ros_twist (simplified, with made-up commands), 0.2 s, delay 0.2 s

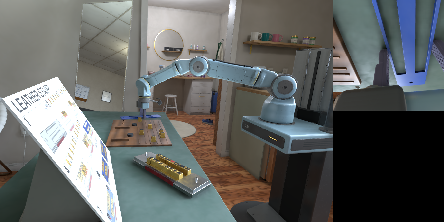R 675 -344 13, -1 0 -100, 16 -99 0, 59. Base. Camera 842 851 312, -24 -95 -21, -97 24 4

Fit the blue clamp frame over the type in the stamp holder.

twist: {linear: {x: 0.003, y: 0.030, z: 0.147}, angular: {x: 0.01, y: 0.00, z: 0.09}}
gripper: {position: 0.049}
cmd_vel: {linear: {x: 0.000, y: 0.000}, angular: {z: 0.00}}
